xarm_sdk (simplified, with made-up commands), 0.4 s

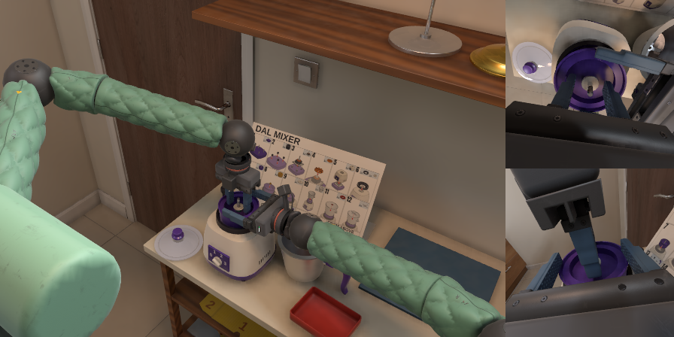R 695 197 211, -2 100 -9, 100 2 0, 96. L 696 203 202, 0 0 -100, 3 -100 0, 45. Base. Camera -12 -413 1039, 62 50 -61, 63 -78 0
right.set_servo_cartesian([694.7, 197.3, 211.0, -178.4, -84.9, 89.4])
right.set_gripper_position(744)
left.set_servo_cartesian([696.2, 203.4, 202.3, 179.8, -0.2, 2.0])
left.set_gripper_position(347)
base.move(0.0, 0.0, 0.0)

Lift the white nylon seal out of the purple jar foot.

right.set_servo_cartesian([694.5, 197.8, 209.3, -178.4, -84.8, 89.3])
left.set_servo_cartesian([695.5, 204.1, 200.8, 180.2, -0.2, 2.0])
left.set_gripper_position(38)
